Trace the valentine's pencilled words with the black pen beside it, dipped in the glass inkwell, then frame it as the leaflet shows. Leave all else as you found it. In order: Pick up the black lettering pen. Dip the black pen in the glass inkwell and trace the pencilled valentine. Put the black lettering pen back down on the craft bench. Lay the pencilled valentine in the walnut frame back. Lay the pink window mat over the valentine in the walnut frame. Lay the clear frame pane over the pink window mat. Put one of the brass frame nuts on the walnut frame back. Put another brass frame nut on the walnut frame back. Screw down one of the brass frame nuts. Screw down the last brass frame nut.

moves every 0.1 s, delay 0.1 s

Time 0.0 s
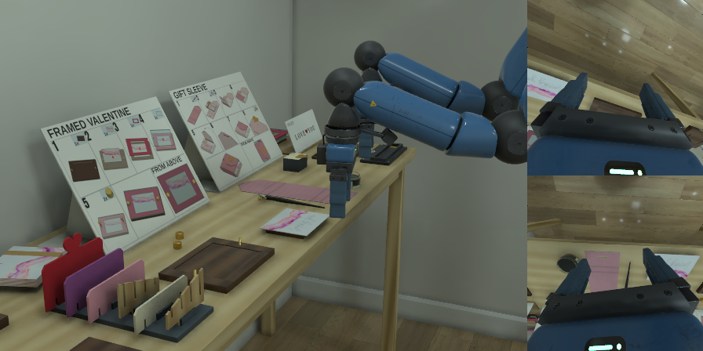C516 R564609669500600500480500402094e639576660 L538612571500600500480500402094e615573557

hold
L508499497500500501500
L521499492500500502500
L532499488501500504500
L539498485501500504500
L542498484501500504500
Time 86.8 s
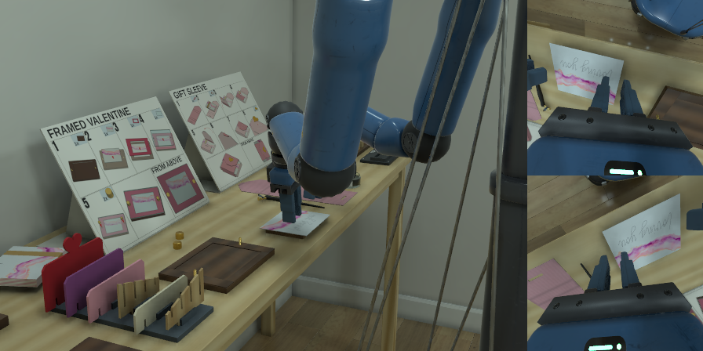C516 R531633648491598483448481417022e584583594 L517632613508598517459519411023e527579525

R503500495501487501500
R501500498
hold
hold
R500510500500500500500 L500512500
R500521500 L499522501
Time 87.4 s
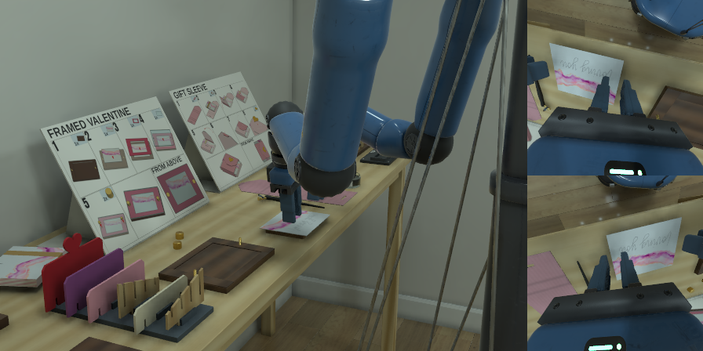C516 R532633647492598483458481411022e584584593 L517633614508598517459519411023e527579525

R500521499 L499521501
R499514499 L500514502
R499507497 L502507503
R498502496 L503502504
R498499496 L502499504
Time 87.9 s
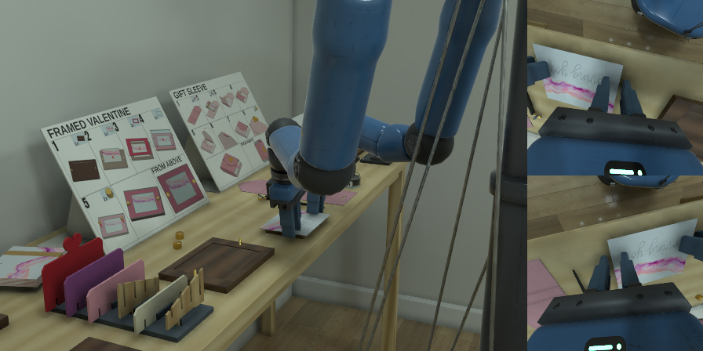C516 R531641646492598483459481411022e584584592 L517641615508598517459519411023e527578526

R499498496 L501499503
R499498498 L501498502
R499496499 L501495501
R500491499 L501490501
R500487498 L500487501
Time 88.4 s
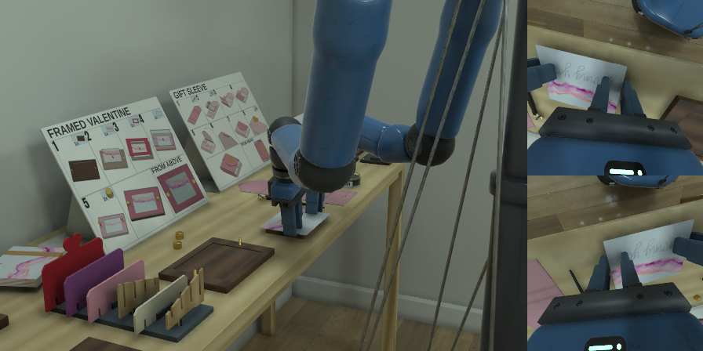C516 R531640645492598483458482411023e585584591 L517640616508598517459519411024e527578527

R500485498 L500485501
R500485499 L501485501
R500491499 L501490501
R499497499
hold
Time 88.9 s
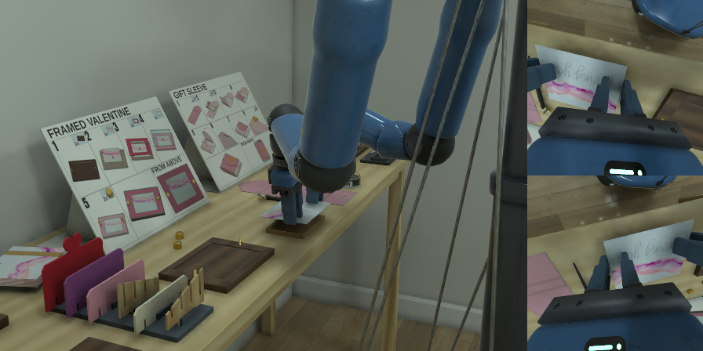C516 R531634645492598484458482411023e584584592 L517634615508598517458518411024e527578527

hold
R492499489 L492498491
R483499478 L484498480
R477499469 L477498472
R473498465 L474498467
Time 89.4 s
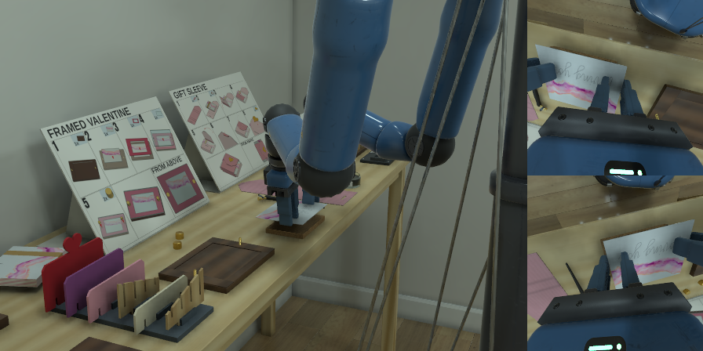C516 R526633639492598484458482411023e584584589 L513634610508598517459518411024e526580520

R472498464 L473498466
R472498464 L473498467
R473498465 L473498467
R472499465 L473498467
R472499464 L472499466
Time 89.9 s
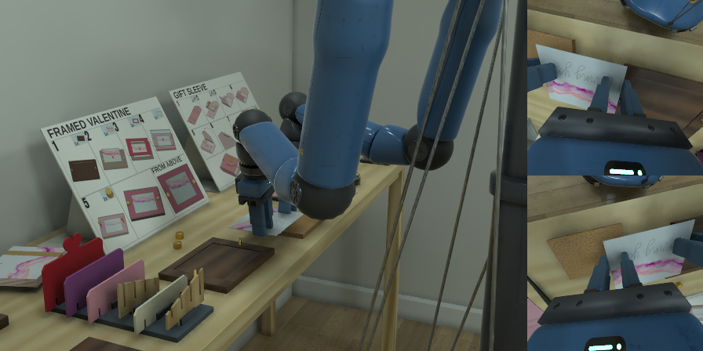C516 R511633620492598484458482411023e581584585 L498633591508598517459519411024e525584507

R472498464 L472499466
R472498464 L473498466
R472498464 L473498467
R472498465 L473498467500501500500
R473498466 L473498468
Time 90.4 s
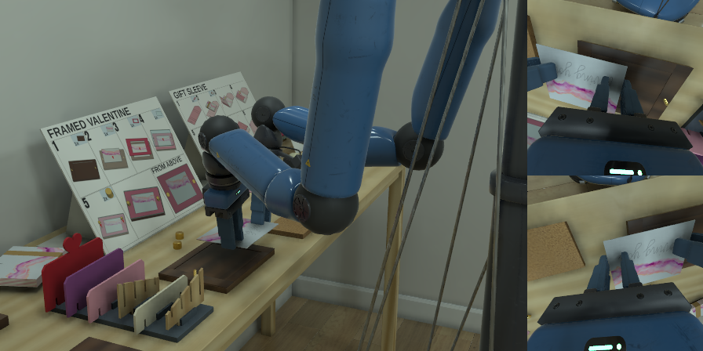C516 R496632601492598484458482411023e574583583 L483632572508598517458519411024e525586498

R475498469 L476498471
R480499474 L481499476
R488499485 L489499487
R496499494
L500499501
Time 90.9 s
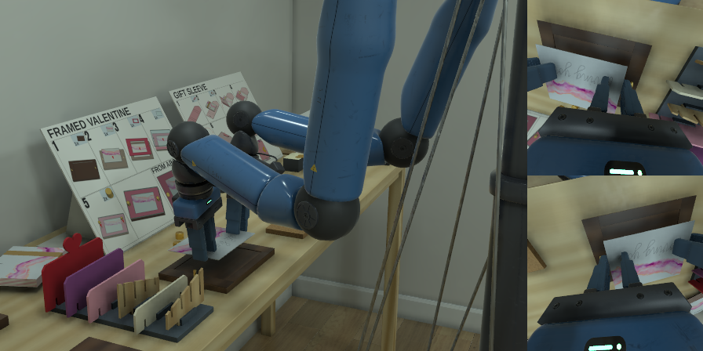C516 R487632589492598484458482411023e569582581 L473632560509598517458519411024e525586496

hold
R501500499499500500500 L502500501
R505504497 L507503499
R509508495 L511507497501499500500
R508510496 L510509497
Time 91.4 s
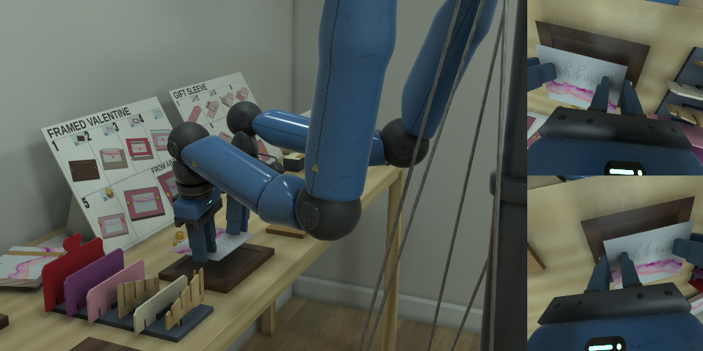C516 R488633588493598484458482411023e571582580 L474633559508598516458518411024e527586494

R504510498 L506509499
R501511499 L502511501
R500512499 L501512501
R500509499 L500509501
R500506500 L501505501
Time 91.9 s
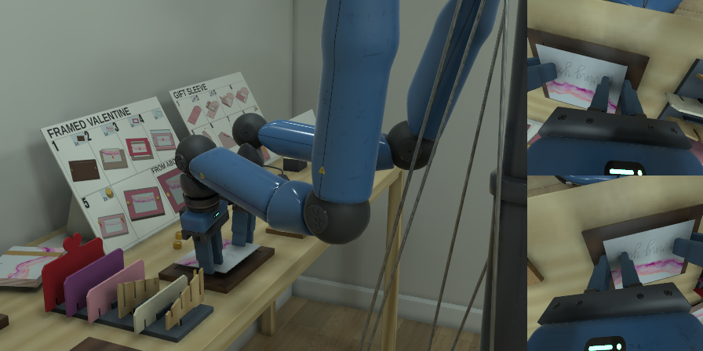C516 R490639587493598484458482411023e573583580 L476639558508598516458518411024e529586493

L501502502
hold
hold
R499500499 L500500501
L500500500
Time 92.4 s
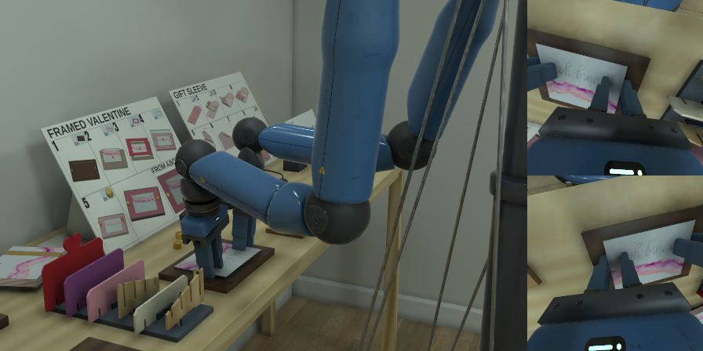C516 R490640587492598484458482411024e573583580 L476640558508598516458518411024e529586493

R500499500 L500500499
R501499502 L499500499
L499500498
R501499503 L499499497
R501495503 L500495498
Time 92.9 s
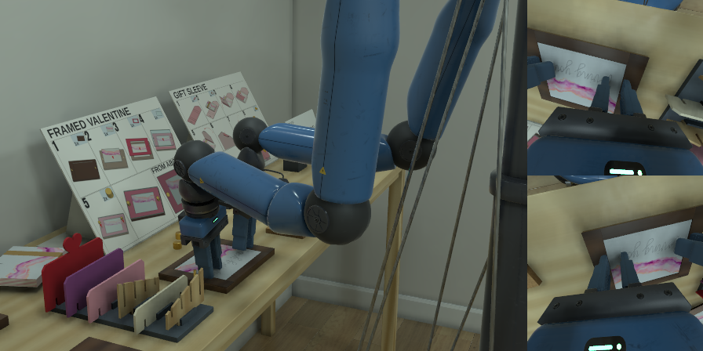C516 R490640588492598483458481411022e573583580 L476640557508598517459519411023e529586492

R501489502 L500489499
R501486501 L500485499
R500486500 L500485500
R500491500 L500491500
hold
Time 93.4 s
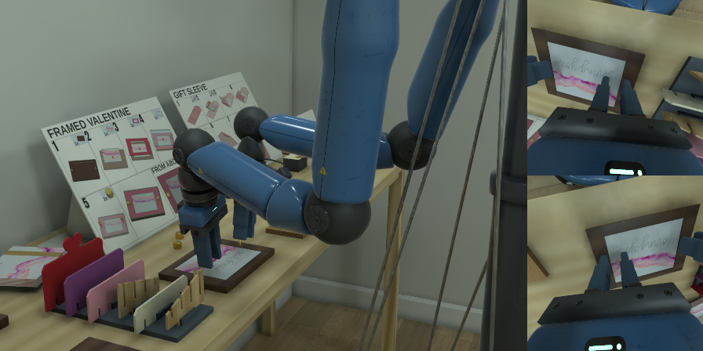C516 R491634588492598483458481411022e573583580 L476633557508598517459519411023e529586492

hold
R500500500
R499498502500500500506 L499499502500500500508
R495490511501500500500 L492496513499500500500
R491482522502499500512 L483492526498500500518
R486475532502499499500 L476488536497500501500
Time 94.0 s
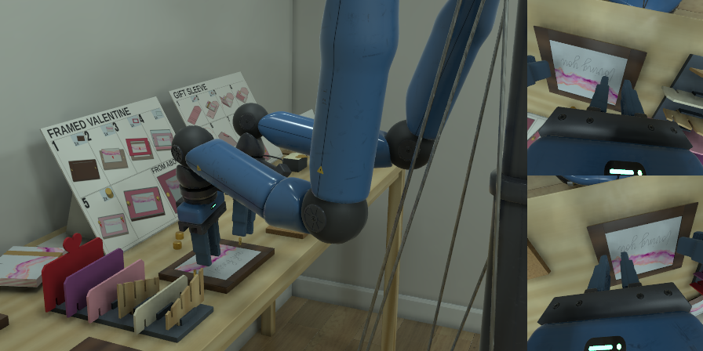C516 R489631591492598484458482411022e570582582 L473632561508598516459518411038e524586498

R484471538502500498515 L474486541497500501503
R483469539503500498500 L475482543497499501500
R484469538503499499506 L476479543497499501505
R485468538503499499500 L480475542498500501500
R485468538503499499503 L482472541498500501500
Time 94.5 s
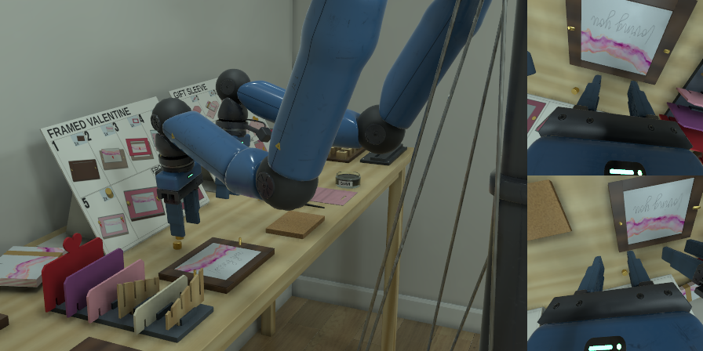C516 R480615612495599488459487410043e555574592 L460623583507599510459512410049e506576520

R484468538503499499500 L484470540497499501500
R483469538503499499500 L486467540497499502500
R483469539503500499500 L489464539498499502500
R484468538503500499500 L491463537498499502500
R485468537503499499500 L494461535498499501500
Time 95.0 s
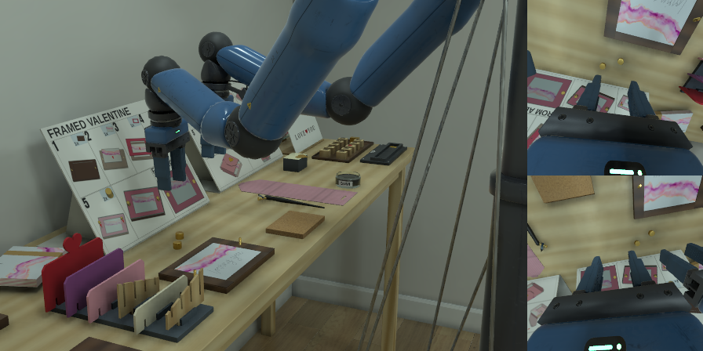C516 R471597633497600493460493409046e540560604 L452605605504600505460506408049e496559541

R485468538503499499503 L497458533498500501500
R484468538503500499500 L498456531498500502500
R484469537503500499500 L500457529498499502500
R486472533503499499500 L501461526498499502500
R489477527 L501468520
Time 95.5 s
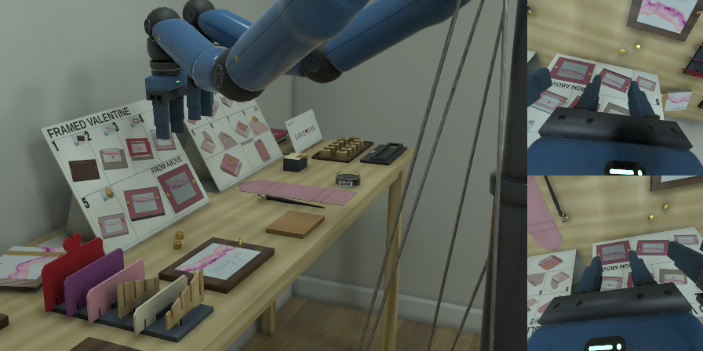C516 R462581654499600498461498408049e529538616 L450583623501600501461501408049e491538557

R494487515502500500500 L501481511
R498495504
L500499499500500500500
hold
L500500500
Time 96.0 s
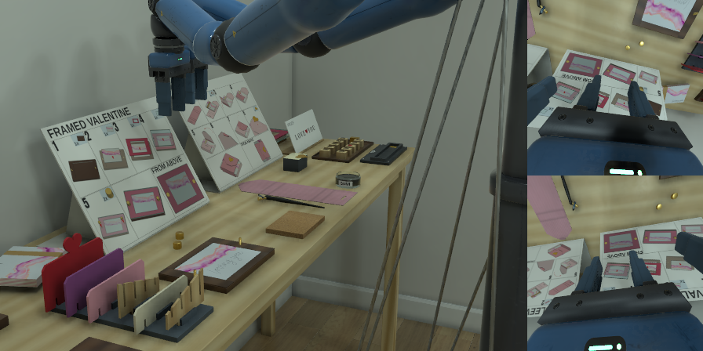C516 R460576659500600500461500408049e527533618 L451576627500600500461500408049e491532559

hold
B500498500
B502493500
B505487500
B507480499
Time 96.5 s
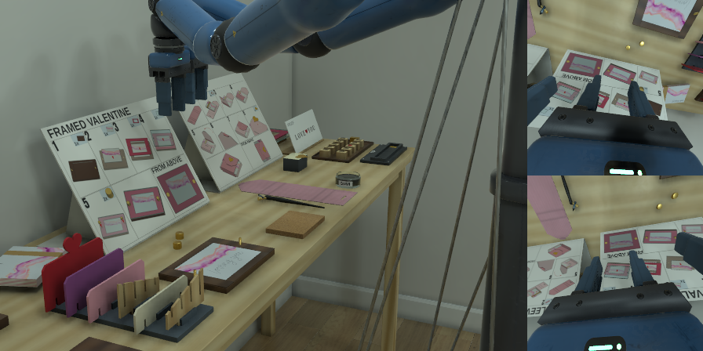C516 R461575660500600501461501408049e528533621 L451576628500600500461500408049e492533562

B509473499
B512467499
B514461499
B516456499
B518451499
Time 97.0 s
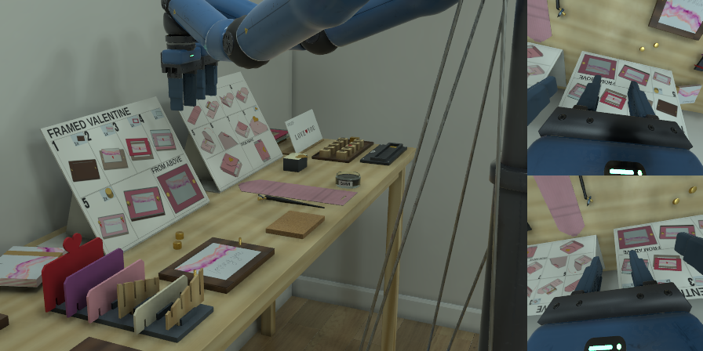C516 R467576679500600500461500408049e534533640 L457576647500600500461500408049e498533582

B519447499
B520443499
B521440499
B523437499
B524434498
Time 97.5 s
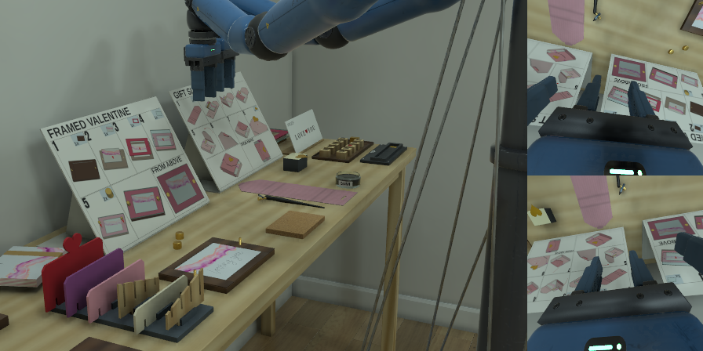C516 R477576711500600500461500408049e545533673 L467576678500600500461500408049e508533615

B524433498
B524433499
B524434499
B523434498
B523435498
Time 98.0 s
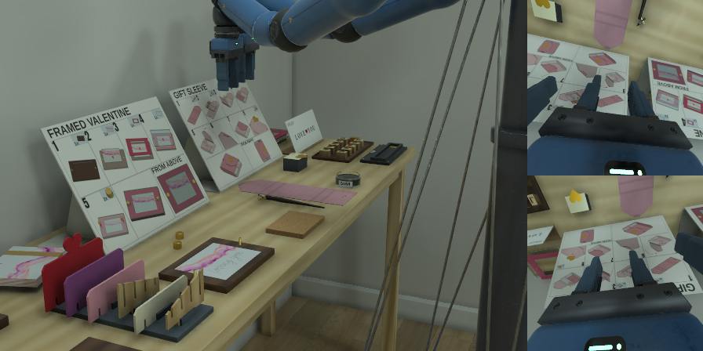C516 R490576749500600500460500408049e557533710 L480576717500600500460500408049e520533652

B522437499
B521440499
B520444499
B519448499
B517453499
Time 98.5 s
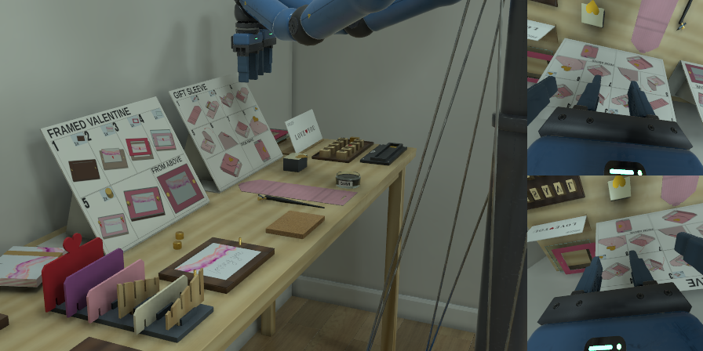C516 R501576783500600500460500408049e568533743 L491576751500600500460500409049e531533685

B515458499
B513463499
B511469499
B509475499
B507482499
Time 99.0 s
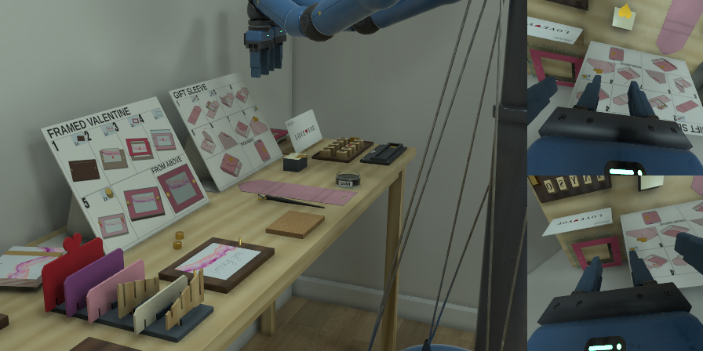C516 R509576805500600500459500409049e575533763 L498576773500600500459500409049e537533705

B504488500
hold
B502497500
B507495499
B512490499
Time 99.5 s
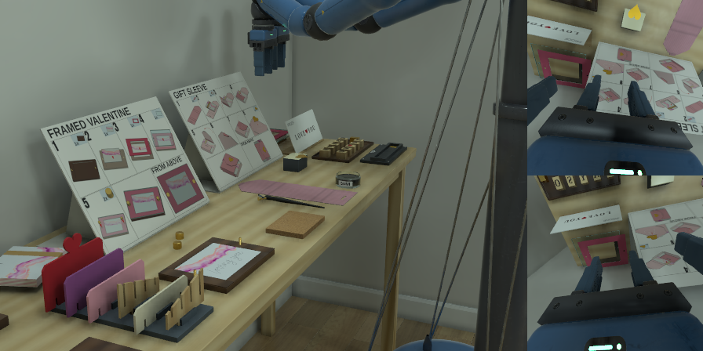C516 R510576809500600500459500409049e576533767 L500576777500600500459500409049e538533710

B516485499
B520480499
B524478499
B526477499
B526476498
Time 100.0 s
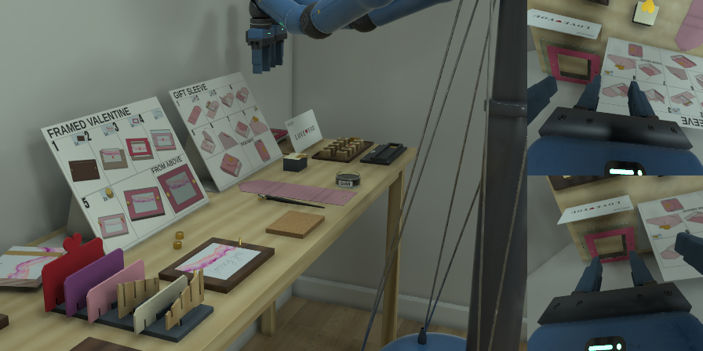C516 R508576824500600500459500409049e574533783 L498576792500600500459500409049e536533725

B526476498
B526477499
B524478499
B521480499
B518483499
